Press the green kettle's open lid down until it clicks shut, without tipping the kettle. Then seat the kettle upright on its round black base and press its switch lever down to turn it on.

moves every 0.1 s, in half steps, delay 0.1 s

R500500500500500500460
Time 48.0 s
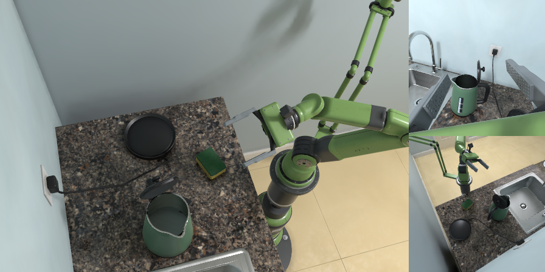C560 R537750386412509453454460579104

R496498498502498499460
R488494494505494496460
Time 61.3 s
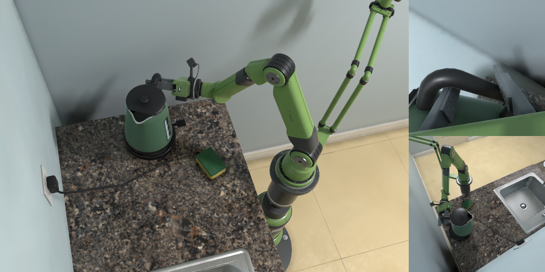C560 R474797470403512522525569569058

R502538524
R502522512490504503500
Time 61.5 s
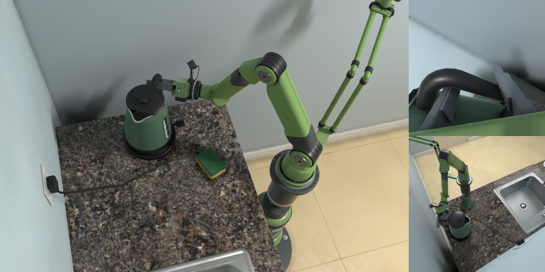C560 R474803474404512526527568568058

R501510504
R501500502
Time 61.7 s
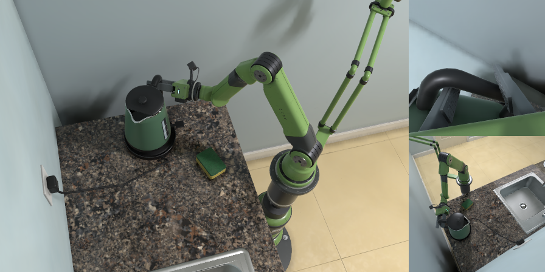C560 R474806475405513527528568568058

hold
R500494500489500506500
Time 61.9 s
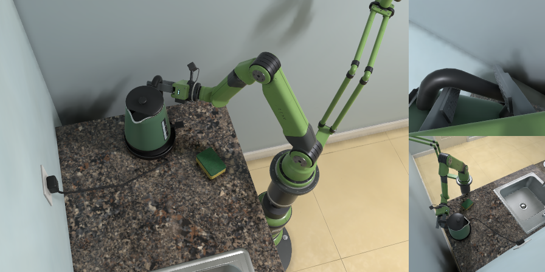C560 R475807476405512527528568568058

hold
R500496497489500509500
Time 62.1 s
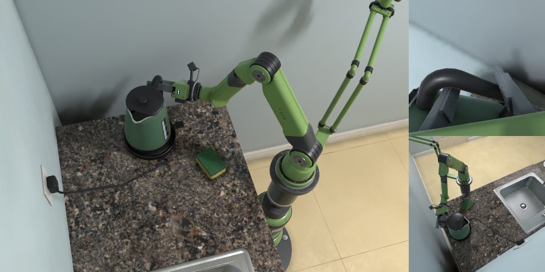C560 R475807476405512527528568568058

R502496499
hold
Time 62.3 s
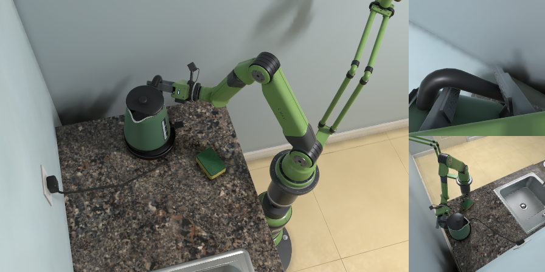C560 R474807476404511527527569567058

hold
R502496499
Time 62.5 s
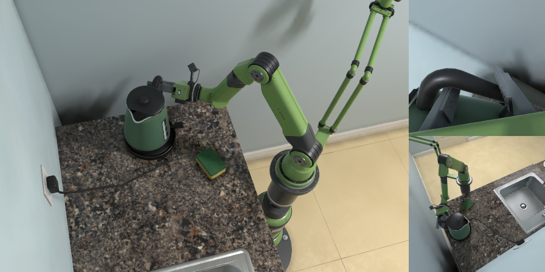C560 R475807476404510527526569567058

R506498498
R507502497
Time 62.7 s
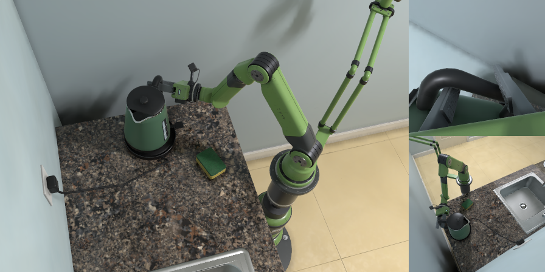C560 R475807476404510527526569567058

R507506497
R504508499
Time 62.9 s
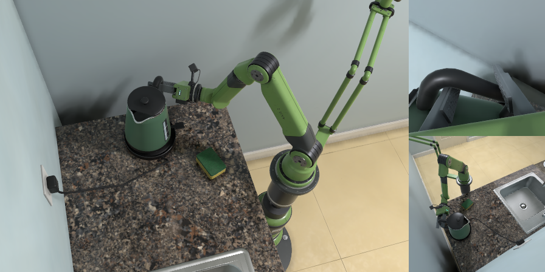C560 R475808475404510527526569567058

R503508500
R500508500
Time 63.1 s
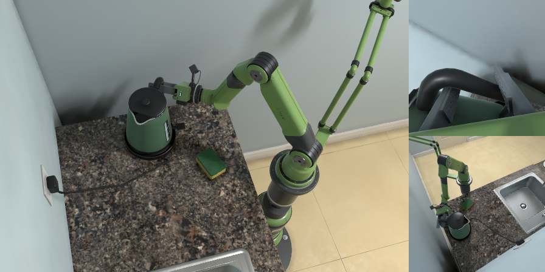C560 R476809475404510527526569567058

R500508500
R499508498
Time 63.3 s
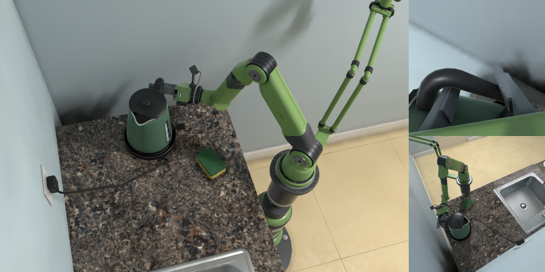C560 R476810475404510527526569567058

R502508499491500505500
R500512497
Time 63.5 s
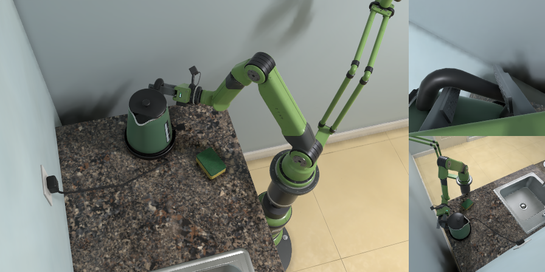C560 R476811476404510527526570567058

R502496499491500502500
hold
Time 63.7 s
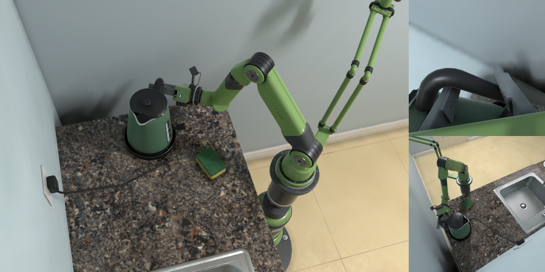C560 R476811476404508527525571566058

hold
hold
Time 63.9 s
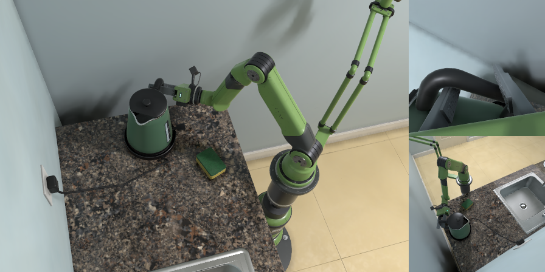C560 R476811476404510527526570566058

hold
hold
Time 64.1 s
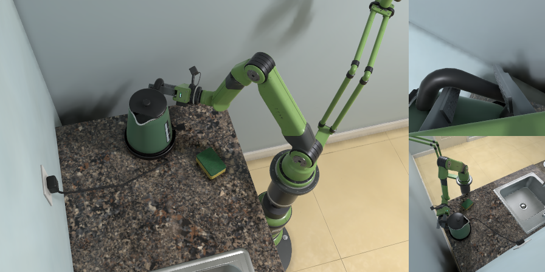C560 R476811476404510527526570566058

R500500497503500500510
R500500497503500500506
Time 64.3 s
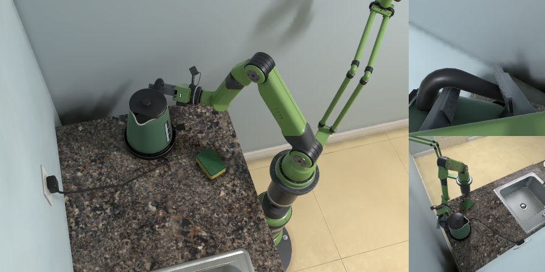C560 R476811476404510527526570566058

hold
hold
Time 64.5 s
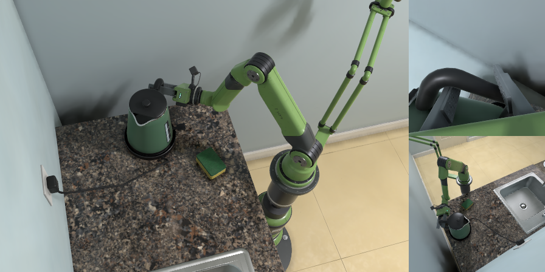C560 R476810475404509528526568569059

R500504500496500501506
R500512500497500500500
